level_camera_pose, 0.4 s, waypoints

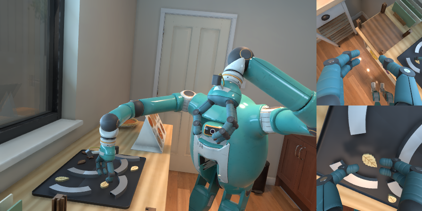R -169 460 828, -2 100 1, -55 -2 84, 42, tips 0 -30 129, 12 29 131, -12 29 131. L 143 151 548, -37 84 -39, -71 1 70, 44, tips 0 31 146, 12 -30 146, -12 -30 146. Base. Camera 496, 2 17 99, 99 -10 0
R458615457498600501445498584042t500500500i500500500m500500500 L536538387463584461429501570044t500500500i500500500m500500500 B500500500

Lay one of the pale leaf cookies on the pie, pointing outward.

R457624458498600502424497565042 L536538387462584461429501570044
